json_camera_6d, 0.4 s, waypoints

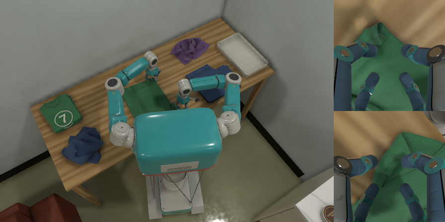R 98 -39 1703, -1 47 88, -89 41 -23, 44, tips 0 -28 123, 28 0 123, 0 29 123, -29 0 123. L -94 -228 1811, 2 42 91, 88 -43 18, 43, tips 0 28 123, 29 0 123, 0 -29 123, -28 0 123. Base. Camera 2351, 0 -47 -88
{"right": {"position": [0.098, -0.039, 1.703], "rotation": [0.464, 0.786, -0.408, -0.886, 0.406, -0.226], "gripper": 0.044, "thumb": [0.000, -0.028, 0.123], "index": [0.028, 0.000, 0.123], "middle": [0.000, 0.029, 0.123], "ring": [-0.029, 0.000, 0.123]}, "left": {"position": [-0.094, -0.228, 1.811], "rotation": [-0.471, -0.797, 0.379, 0.882, -0.434, 0.184], "gripper": 0.043, "thumb": [0.000, 0.028, 0.123], "index": [0.029, 0.000, 0.123], "middle": [0.000, -0.029, 0.123], "ring": [-0.028, 0.000, 0.123]}, "base": [0.000, 0.000, 0.000]}

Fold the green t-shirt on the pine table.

{"right": {"position": [0.082, -0.029, 1.700], "rotation": [0.521, 0.755, -0.398, -0.854, 0.460, -0.244], "gripper": 0.043, "thumb": [0.000, -0.028, 0.123], "index": [0.028, 0.000, 0.123], "middle": [0.000, 0.028, 0.123], "ring": [-0.029, 0.000, 0.123]}, "left": {"position": [-0.107, -0.238, 1.819], "rotation": [-0.527, -0.772, 0.355, 0.850, -0.485, 0.206], "gripper": 0.044, "thumb": [0.000, 0.028, 0.123], "index": [0.029, 0.000, 0.123], "middle": [0.000, -0.028, 0.123], "ring": [-0.029, 0.000, 0.123]}, "base": [0.000, 0.000, 0.000]}
